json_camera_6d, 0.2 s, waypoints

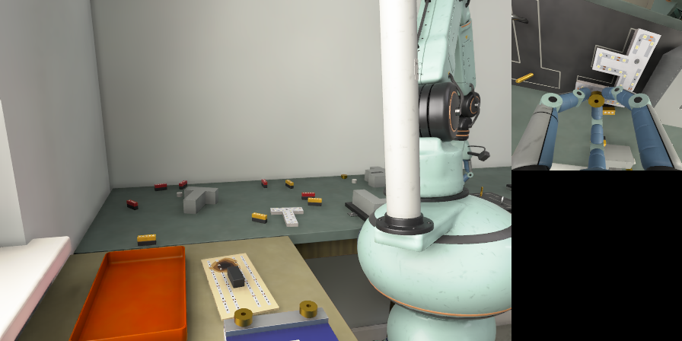R 600 50 1117, 0 97 26, -100 -2 8, 21, tips 0 -19 147, 16 8 147, -15 10 147. Base. Camera 381, 0 -97 -25
{"arm": {"position": [0.600, 0.050, 1.117], "rotation": [-0.087, 0.256, -0.963, -0.996, -0.020, 0.085], "gripper": 0.021, "thumb": [0.000, -0.019, 0.147], "index": [0.016, 0.008, 0.147], "middle": [-0.015, 0.010, 0.147]}, "base": [0.000, 0.000, 0.000]}

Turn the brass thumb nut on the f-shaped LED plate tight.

{"arm": {"position": [0.600, 0.049, 1.117], "rotation": [-0.551, 0.215, -0.807, -0.835, -0.137, 0.534], "gripper": 0.004, "thumb": [0.000, -0.007, 0.141], "index": [0.002, 0.002, 0.139], "middle": [-0.001, 0.001, 0.139]}, "base": [0.000, 0.000, 0.000]}
